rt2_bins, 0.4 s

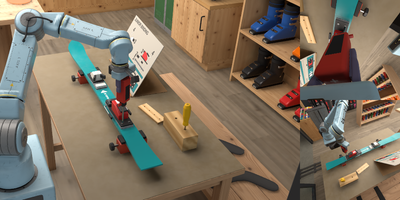R 507 125 261, 0 -1 -100, -86 -51 1, 41. Base. Camera 41 -1103 1069, 37 75 -55, 91 -41 5

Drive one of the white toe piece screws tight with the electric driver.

0 117 128 146 128 128 128 142 128 128 128
